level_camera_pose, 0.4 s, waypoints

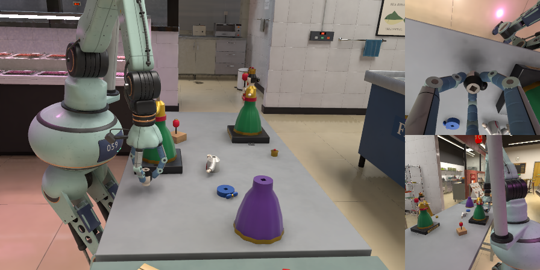R -146 426 860, 0 100 0, 23 0 97, 29, tips 0 -21 146, 20 12 146, -20 11 146. Base. Camera 476, 1 33 94, 100 -3 0
R464607465500600500523500597029t500500500i500500500m500500500 B500500500

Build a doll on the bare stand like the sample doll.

R464574470500600499564500577014t500514494i482489491m518490491
